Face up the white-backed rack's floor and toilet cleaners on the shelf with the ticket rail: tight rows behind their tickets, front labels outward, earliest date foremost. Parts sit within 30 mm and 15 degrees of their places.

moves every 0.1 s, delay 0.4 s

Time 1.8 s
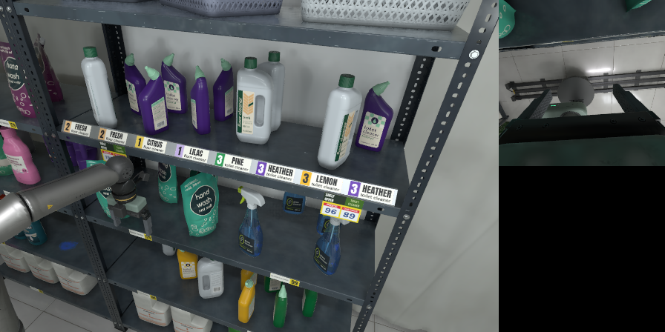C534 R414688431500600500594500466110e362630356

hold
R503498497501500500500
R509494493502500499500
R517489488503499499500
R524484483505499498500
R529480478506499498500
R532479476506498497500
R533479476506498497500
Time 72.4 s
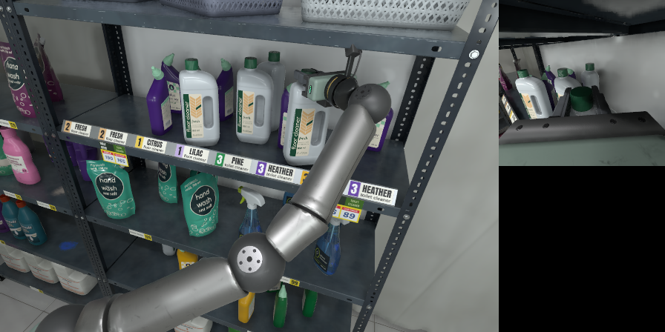C534 R538561443460502592592500540034e509613339

R492497501500501500500
R483495503500502500500
R472493504501503500500
R463492506501504500500e501501474
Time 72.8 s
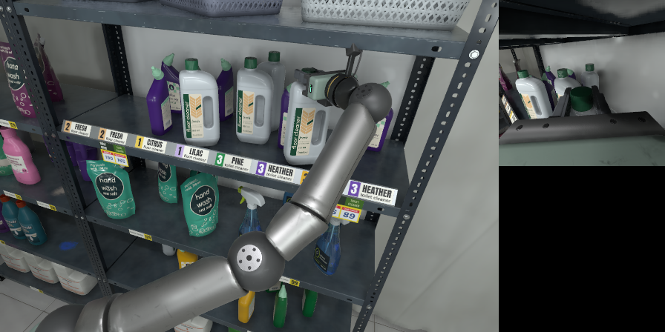C534 R538560443460502592592500540034e509613339

R456491509500505500500e498497476
R453490511500505500500e493488477
R453489510502505500500e490482478
R456489507502506500500e487480480
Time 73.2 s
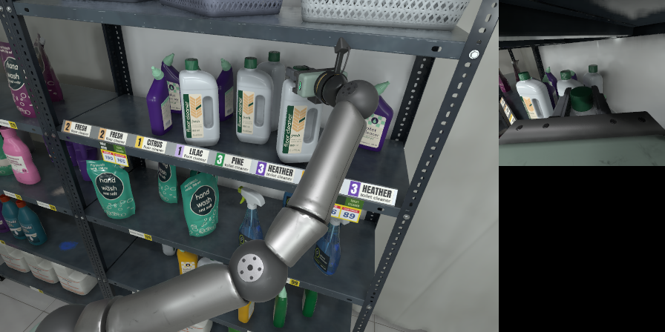C534 R531559444463502593593500537034e510613333

R460489504502505499500e485479482
R461489501502504499500e484478484
R463490498
R463490496499501500500
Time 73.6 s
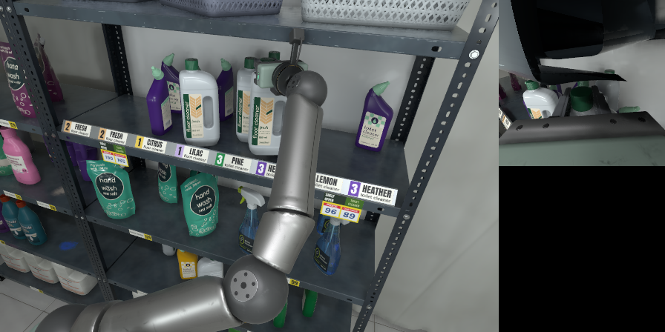C534 R510555448470501595595500530034e508609322

R461491496498499500500
R456493497498498500500
R452495498499497500500
R448496498500497500500
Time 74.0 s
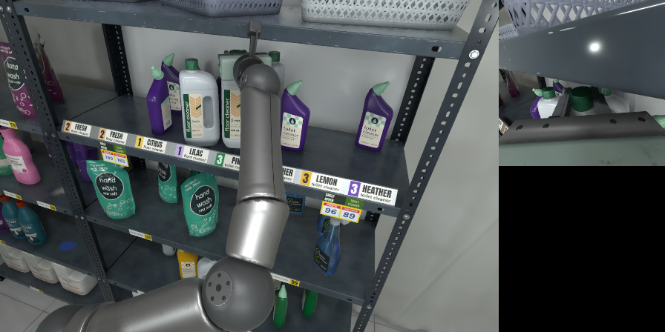C534 R493551448476499597597499524034e501600314

R447497500500496500500
R447498501500496500500
R451499504500497500500
R453498507500497500500
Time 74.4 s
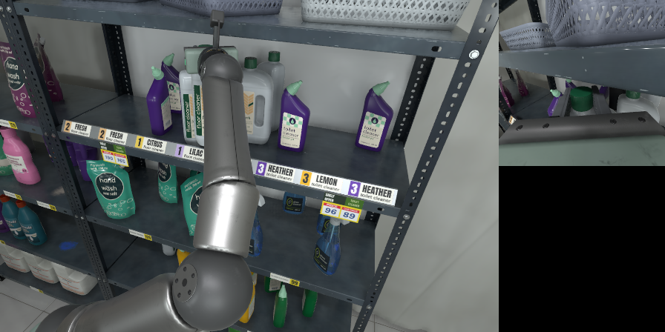C534 R473549446474502597597500526034e493590310

R456498512500497500500
R459498516501497500500
R458498521501497499500
R457499526501497499500
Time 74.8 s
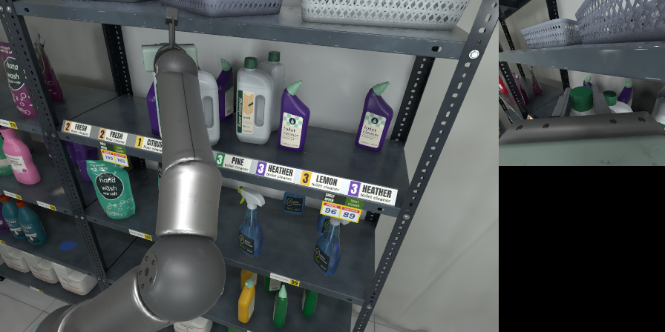C534 R450549446469502595595500531034e484582308

R457499529500497500500
R459498529
R464498529
R468499530501501500500
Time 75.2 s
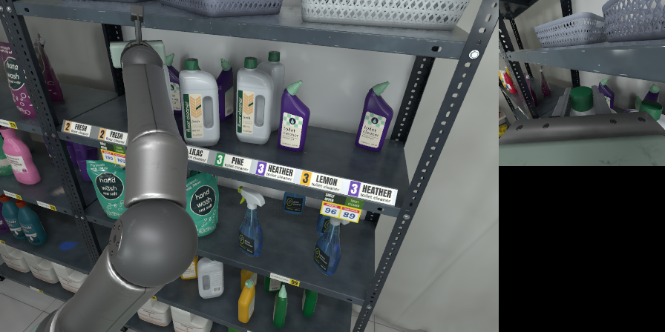C534 R430549453465502594594500535034e475575315

R475502531503502500500
R481504531504503500500
R487509528504505500500
R490514524504508501500
